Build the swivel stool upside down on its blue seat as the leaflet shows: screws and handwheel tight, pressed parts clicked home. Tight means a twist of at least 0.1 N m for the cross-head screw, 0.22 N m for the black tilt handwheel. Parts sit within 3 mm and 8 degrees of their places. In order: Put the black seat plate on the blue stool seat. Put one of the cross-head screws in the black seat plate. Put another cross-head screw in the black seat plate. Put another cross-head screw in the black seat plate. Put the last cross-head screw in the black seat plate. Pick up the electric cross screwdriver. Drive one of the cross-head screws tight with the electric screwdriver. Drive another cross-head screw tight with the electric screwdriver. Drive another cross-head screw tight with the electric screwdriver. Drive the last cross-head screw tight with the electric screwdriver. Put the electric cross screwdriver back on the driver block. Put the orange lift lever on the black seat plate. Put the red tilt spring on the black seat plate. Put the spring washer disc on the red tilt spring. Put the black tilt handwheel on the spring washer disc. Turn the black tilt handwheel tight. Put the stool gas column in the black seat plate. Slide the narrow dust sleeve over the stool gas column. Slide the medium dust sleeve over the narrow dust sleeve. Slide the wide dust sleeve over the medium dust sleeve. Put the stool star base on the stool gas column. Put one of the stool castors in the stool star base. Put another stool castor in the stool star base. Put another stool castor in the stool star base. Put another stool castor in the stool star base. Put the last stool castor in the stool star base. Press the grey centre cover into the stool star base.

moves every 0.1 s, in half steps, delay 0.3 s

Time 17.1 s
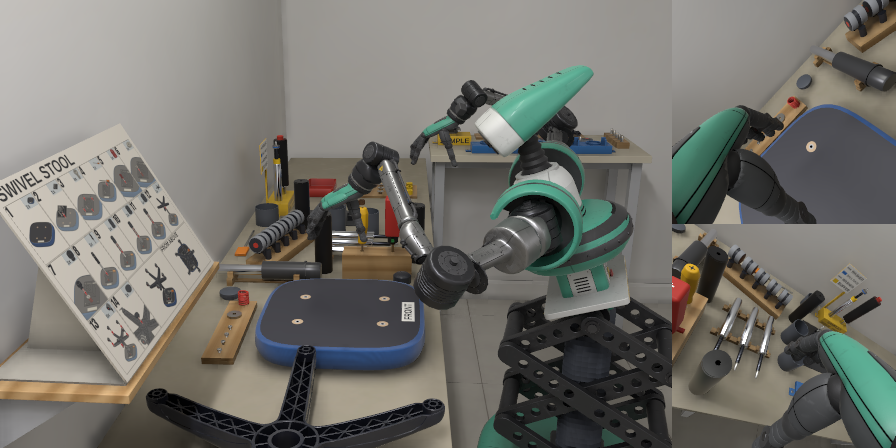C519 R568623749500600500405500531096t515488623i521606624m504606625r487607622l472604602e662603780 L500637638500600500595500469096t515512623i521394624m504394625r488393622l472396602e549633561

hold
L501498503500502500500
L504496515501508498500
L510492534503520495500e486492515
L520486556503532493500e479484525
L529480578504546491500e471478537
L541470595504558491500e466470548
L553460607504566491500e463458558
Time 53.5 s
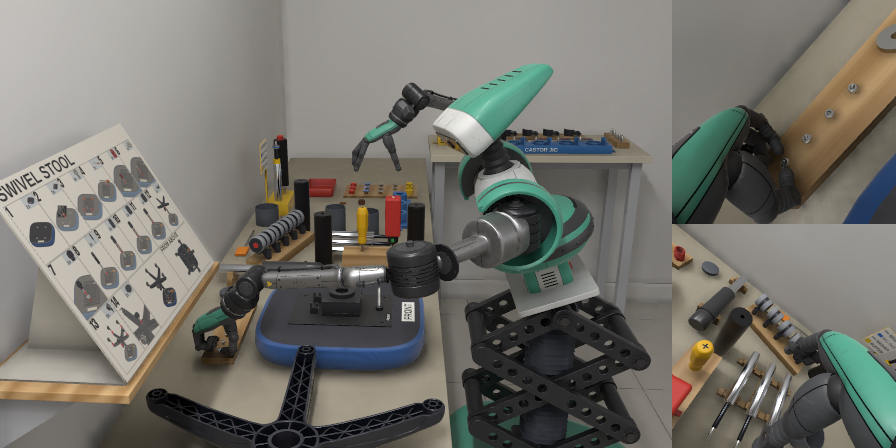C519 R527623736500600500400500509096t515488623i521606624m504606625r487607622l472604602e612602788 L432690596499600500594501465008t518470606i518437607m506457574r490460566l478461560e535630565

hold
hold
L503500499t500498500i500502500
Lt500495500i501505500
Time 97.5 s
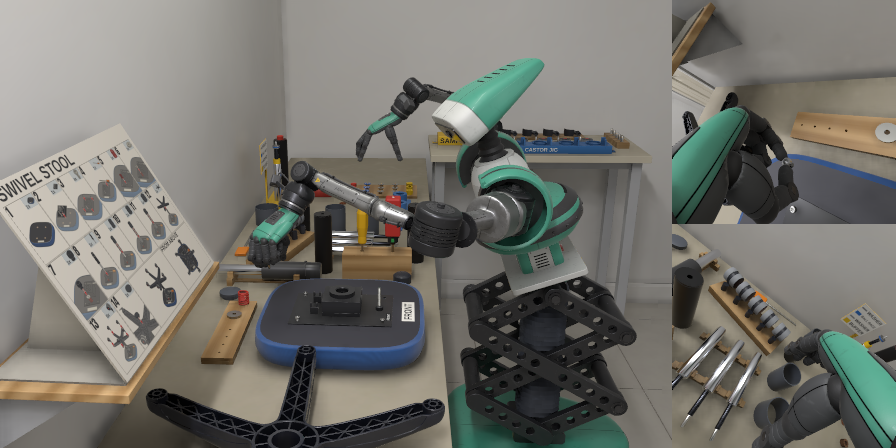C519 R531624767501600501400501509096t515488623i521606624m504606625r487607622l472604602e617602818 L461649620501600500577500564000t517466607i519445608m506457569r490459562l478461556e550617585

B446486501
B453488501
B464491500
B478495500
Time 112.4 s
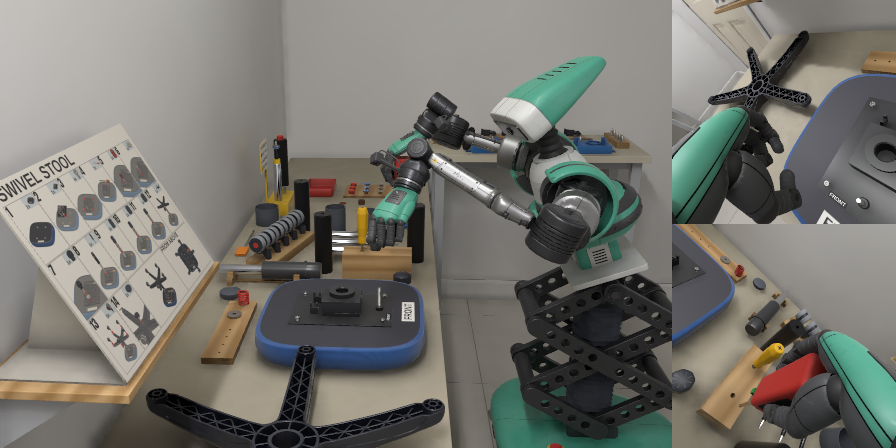C519 R542626712499600499400499495035t517521624i521572625m504571625r488570622l472568609e585610791 L524635607493600502558502582011t518471606i517435608m507457574r490460566l479461559e606618578

B505527500
B507537500
B508547500
B509554500
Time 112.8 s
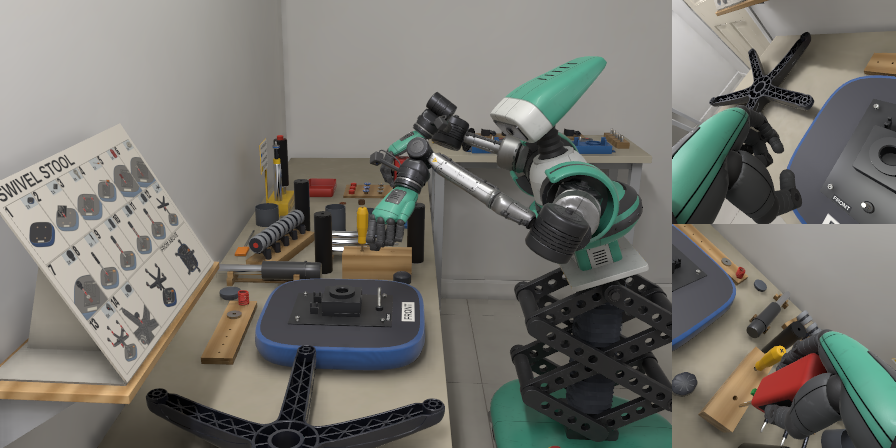C519 R541626709499600499400499495035t515521624i521572625m504572626r488571622l472568609e585610788 L523634604493600501558503582011t518471606i517435608m507457574r490460566l479461559e605618575

B510560500
R502496496 B511563500
B512566499
B512566499
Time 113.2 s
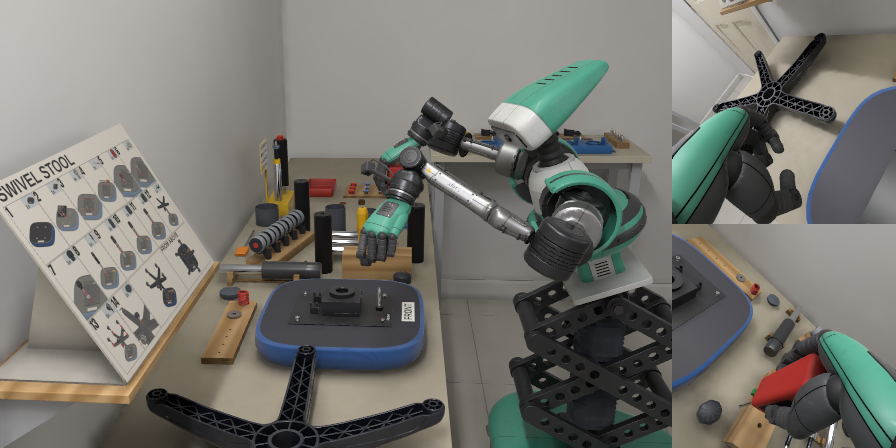C519 R536626687499600499400499495035t514521624i521572625m504572626r488571622l472568609e579610770 L517635583493600502558503582011t518471606i517435608m507457574r490460566l479461559e600618557

B512564500
B511559500
B509554500
B508546500
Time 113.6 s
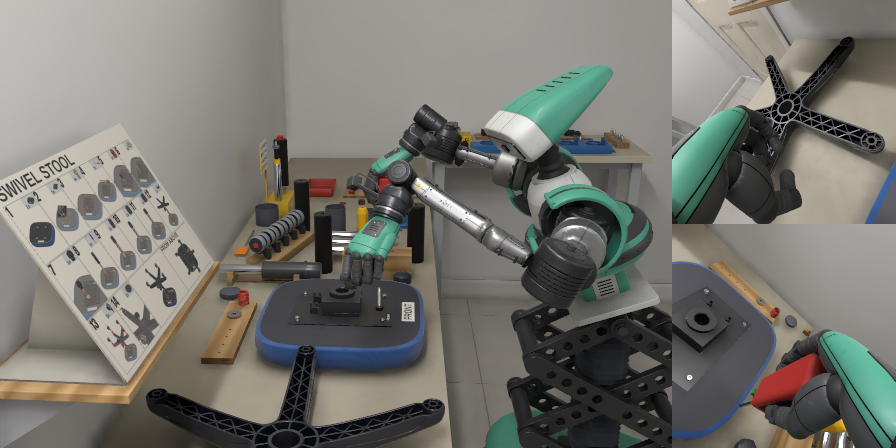C519 R528626660499600499400499495035t514521624i521572625m504572626r488571622l472568609e572610742 L509635555493600502558502582011t518471606i517435608m507457574r490460566l479461559e592618529

B507537500
Rt503546479r501491497 B505527500
B503516500
hold
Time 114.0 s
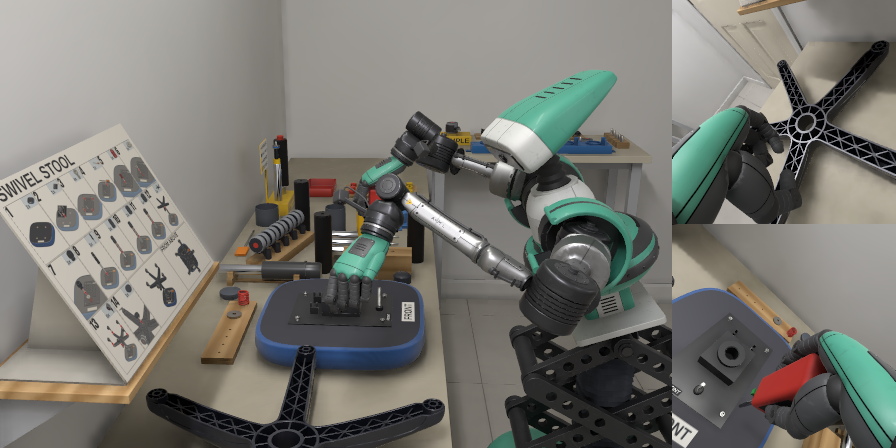C519 R522626637499600500400499495035t514521624i521572625m504572626r488571622l472568609e566610719 L503635533493600502558502582011t518471606i517435608m507457574r490460566l479461559e586618506

hold
hold
hold
hold
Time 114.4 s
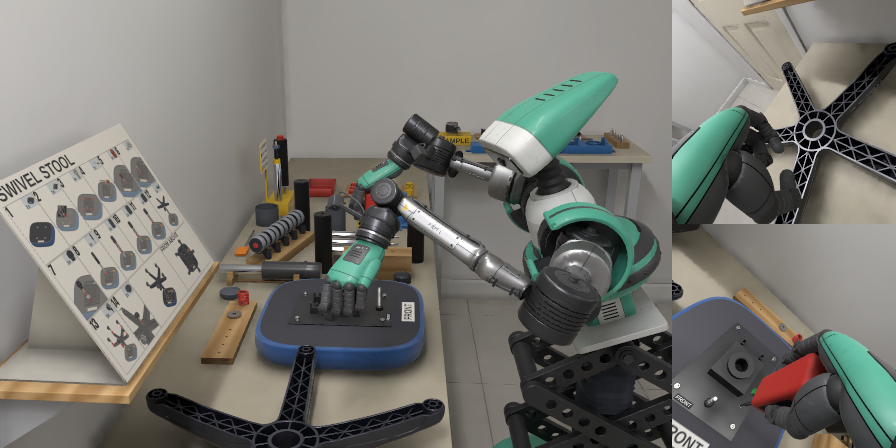C519 R520626632500600500400500495035t515521624i521572625m504572626r488571622l472568609e563610712 L501635527493600502558502582011t518471606i517435608m507457574r490460566l479461559e584618499

hold
hold
hold
R509492504500496500500t504546479r500492498
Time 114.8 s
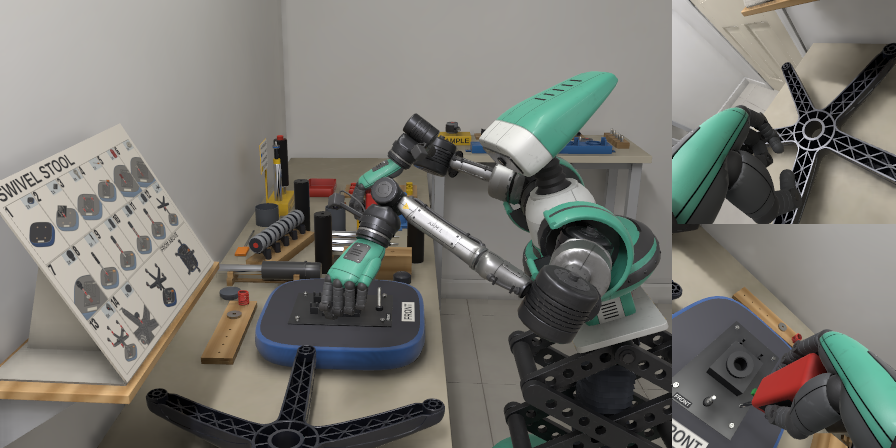C519 R520626632499600499400499495035t515521624i521572625m504572626r488571622l472568609e563610712 L501635528493600502558502582011t518471606i517435608m507457574r490460566l479461559e584618499

R518490509500490500500
R526488515500484500500
R528494516500484500500
R521512512501488498500
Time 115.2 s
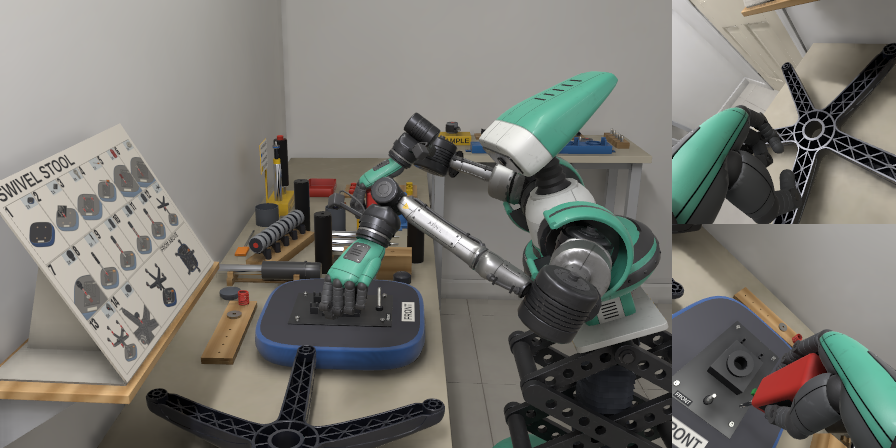C519 R521626633499600499400499493035t515521624i521572625m504572626r488571622l472568609e564610712 L501635528493600502558502582011t518471606i517435608m507457574r490460566l479461559e584618499

R513530506
R504532502
R502524501
R503510499
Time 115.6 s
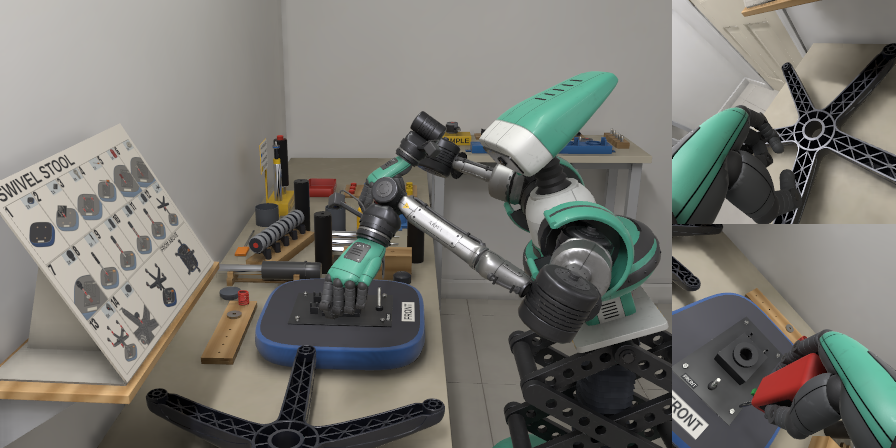C519 R526627636500600500401500483035t515521624i521572625m504572626r487571622l472568609e566612717 L502635528493600502558503582011t518471606i517435608m507457574r490460566l479461559e584618499

hold
hold
R500498500
hold
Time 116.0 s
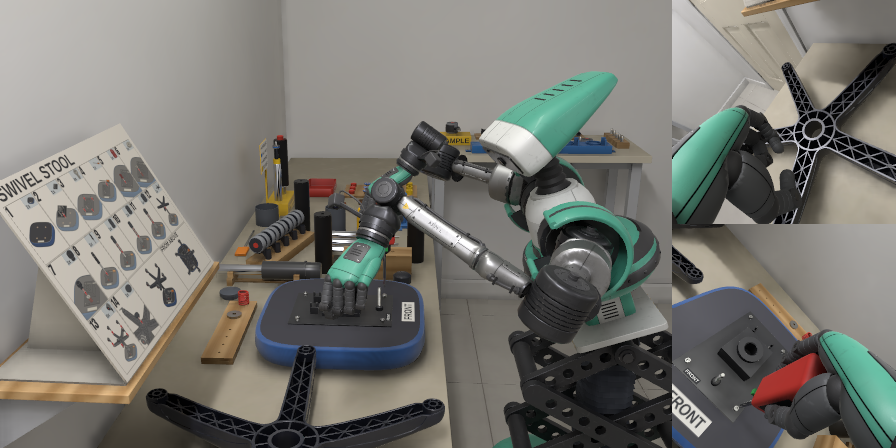C519 R527632636500600500401500483035t515521624i521572625m504572626r487571622l472568609e567615719 L501635528493600502558502582011t518471606i517435608m507457574r490460566l479461559e584618499

R501502503
R501506503
R502508501
R502508501
R502510501
R502510501
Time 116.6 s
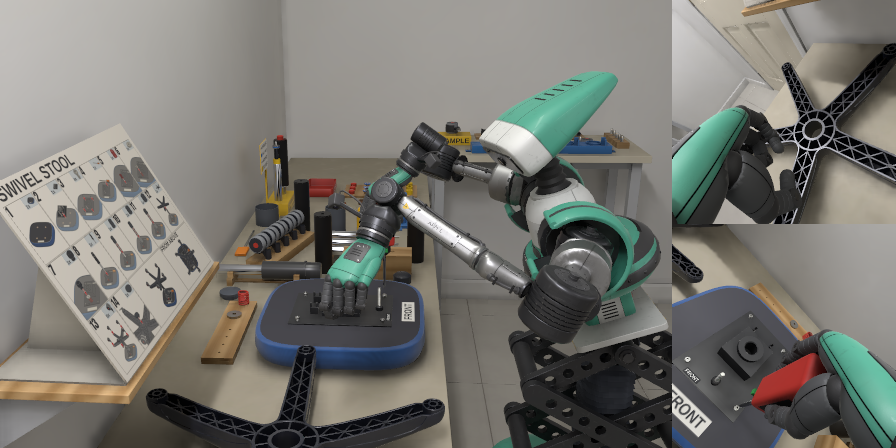C519 R526633636500600500401500483035t515521624i521572625m504572626r487571622l472568609e567615719 L501635528493600502558502582011t518471606i517435608m507457574r490460566l479461559e584618499

R500510500
R500508500
R501508498
R503508499
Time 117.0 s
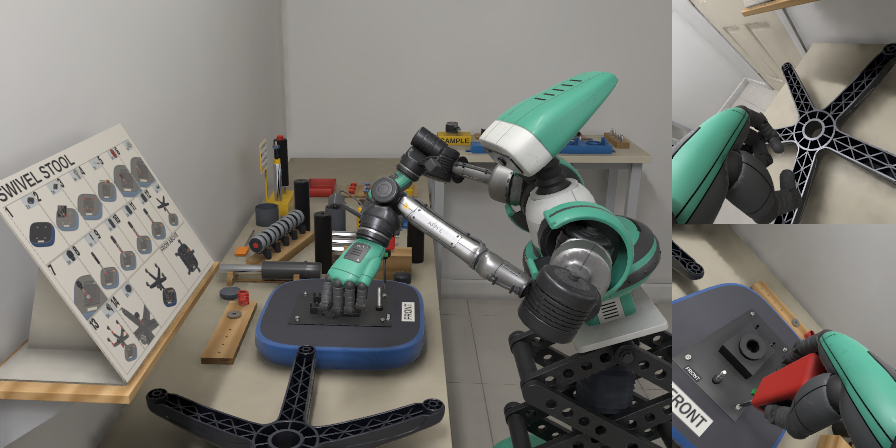C519 R527636636500600500401500483035t515521624i521572625m504572626r487571622l472568609e567617720 L501635528493600502558502582011t518471606i517435608m507457574r490460566l479461559e584618499

R502510501
R500512500
R500510500
hold
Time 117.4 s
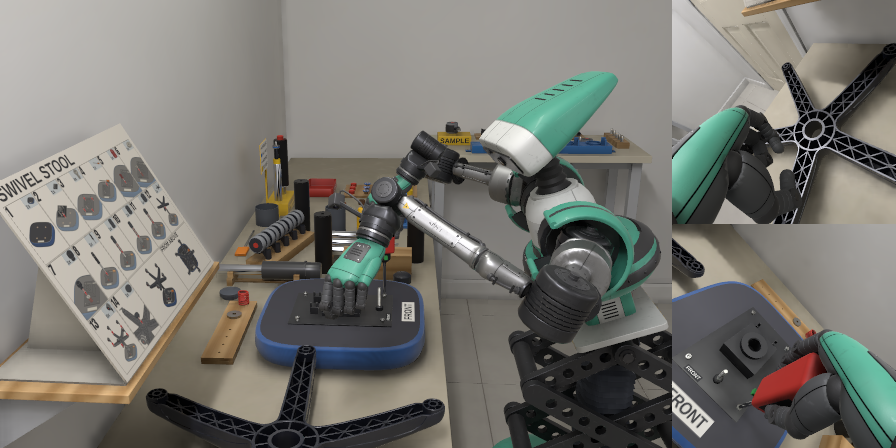C519 R526637636500600500401500483035t515521624i521572625m504572626r487571622l472568609e567617720 L502635528493600502558503582011t518471606i517435608m507457574r490460566l479461559e584618499

hold
hold
hold
hold
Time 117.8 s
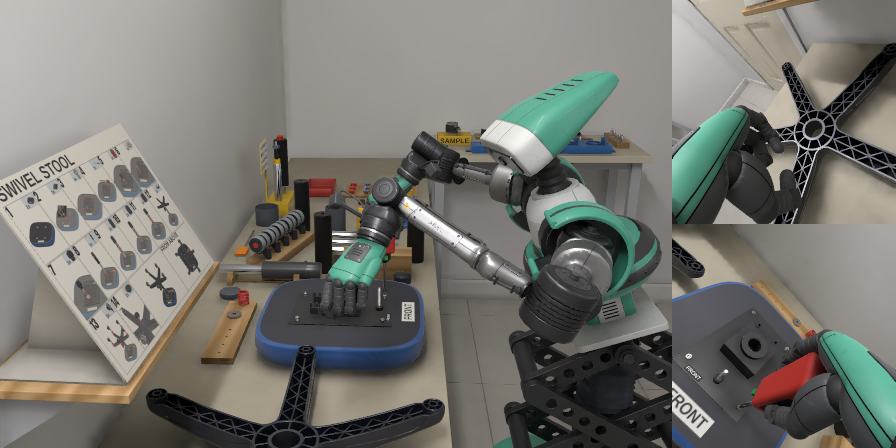C519 R526638636500600500401500483035t515521624i521572625m504572625r487571622l472568609e567618720 L502635528493600502558503582011t518471606i517435608m507457574r490460566l479461559e584618499

hold
hold
hold
hold
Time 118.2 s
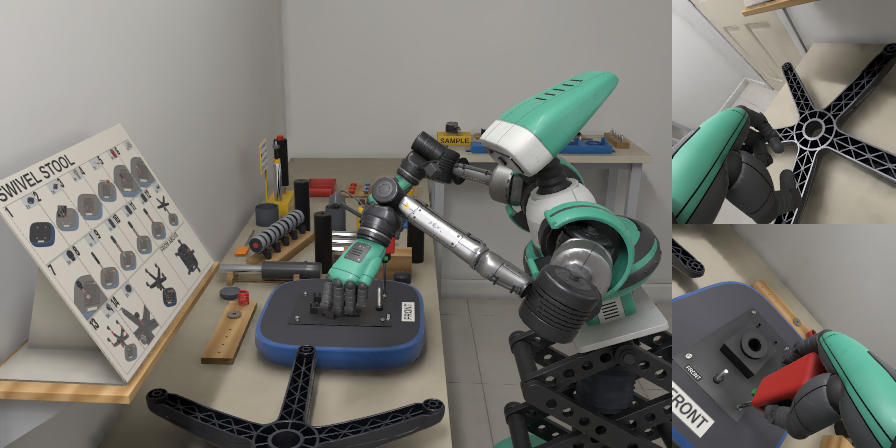C519 R526638636500600500401500483035t515521624i521572625m504572625r487571622l472568609e567618720 L502635528493600502558503582011t518471606i517435608m507457574r490460566l479461559e584618499

hold
hold
hold
R500508500
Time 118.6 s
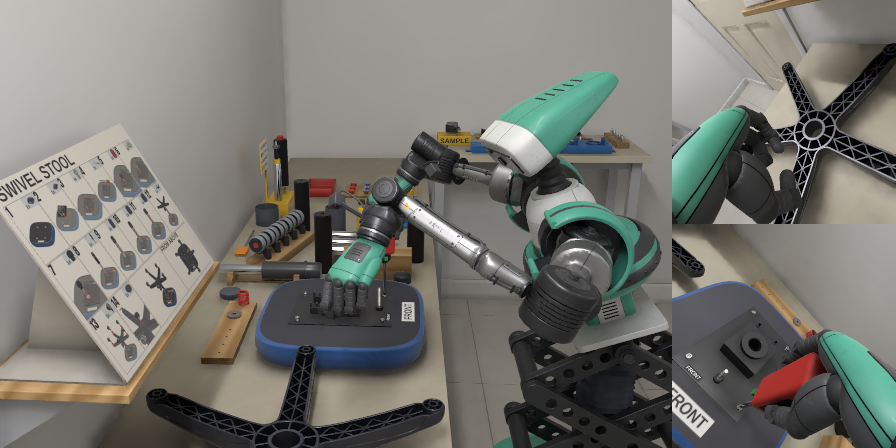C519 R526638636500600500401500483035t515521624i521572625m504572625r487571622l472568609e567618720 L502635528493600502558503582011t518471606i517435608m507457574r490460566l479461559e584618499

hold
R502510501
hold
hold
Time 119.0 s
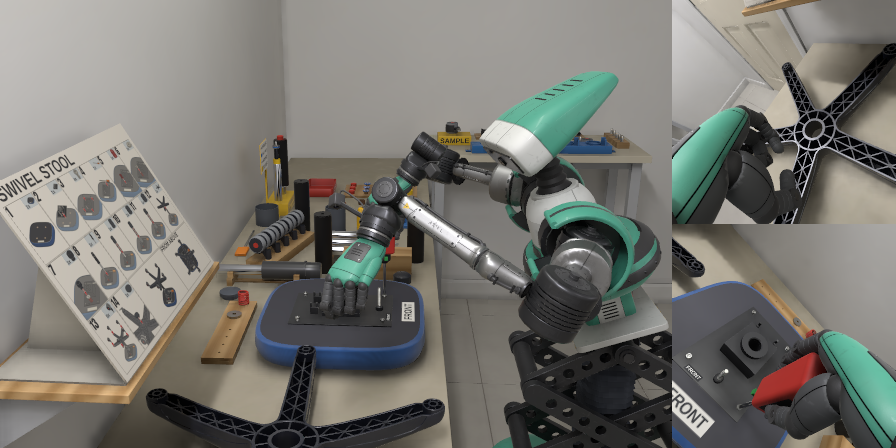C519 R526638636500600500401500483035t515521624i521572625m504572625r487571622l472568609e567618720 L502635528493600502558503582011t518471606i517435608m507457574r490460566l479461559e584618499

R500508500
hold
hold
R500508500
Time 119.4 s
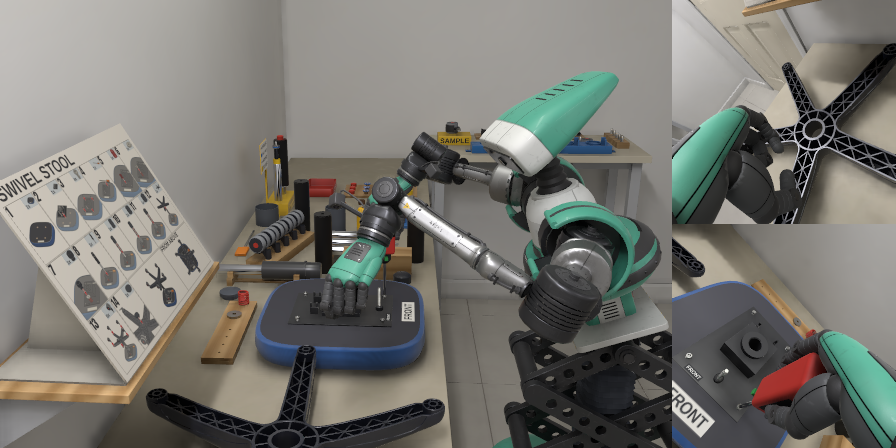C519 R527638636500600500401500483035t515521624i521572625m504572625r487571622l472568609e567618720 L502635528493600502558503582011t518471606i517435608m507457574r490460566l479461559e584618499

hold
R500510500
hold
hold
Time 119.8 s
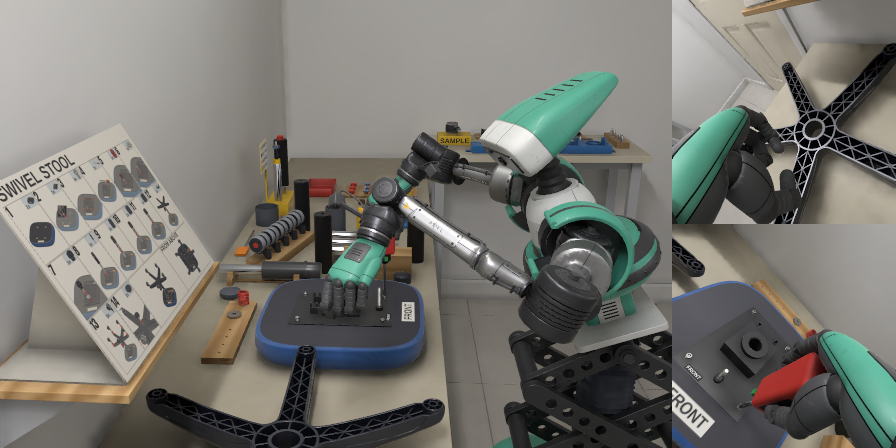C519 R527638636500600500401500483035t515521624i521572625m504572625r487571622l472568609e567618720 L502635528493600502558503582011t518471606i517435608m507457574r490460566l479461559e584618499

hold
hold
hold
hold
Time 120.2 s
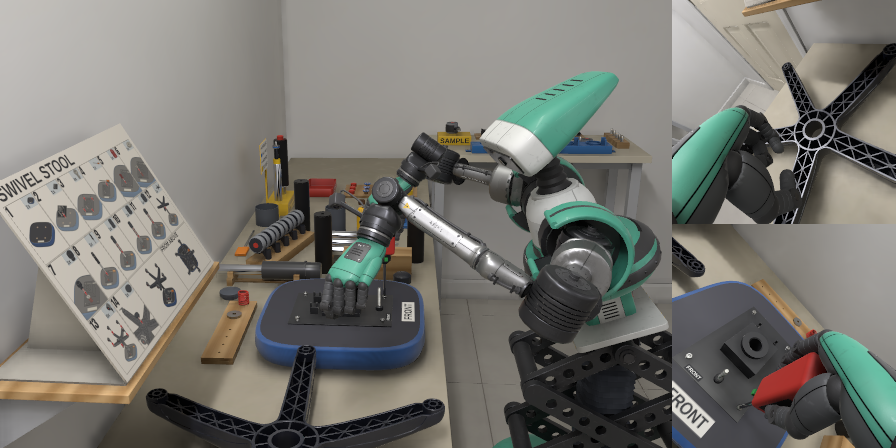C519 R526638636500600500401500483035t515521624i521572625m504572625r487571622l472568609e567618720 L502635528493600502558503582011t518471606i517435608m507457574r490460566l479461559e584618499

hold
hold
R501510503
hold
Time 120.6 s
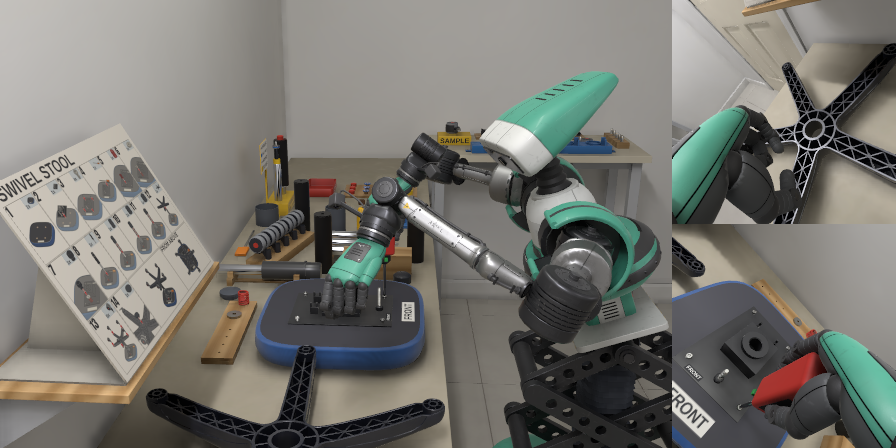C519 R526638636500600500401500483035t515521624i521572625m504572625r487571622l472568609e567618720 L502635528493600502558503582011t518471606i517435608m507457574r490460566l479461559e584618499

hold
R500508500
hold
R500510500
